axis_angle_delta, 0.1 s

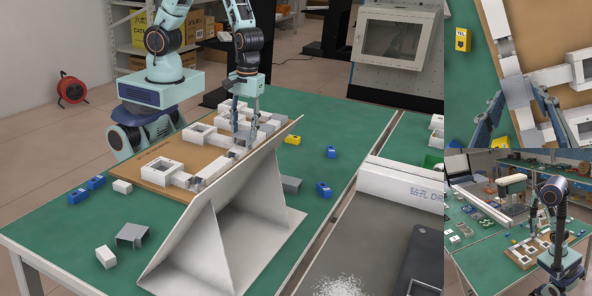R 424 -100 90, -1 0 -100, -100 0 1, 56. Base. Camera 976 -1149 613, -46 77 -45, 85 52 2

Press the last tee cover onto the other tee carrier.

position: 0.0 0.0 0.0; gripper: 4.5
base: 0.0 0.0 0.0
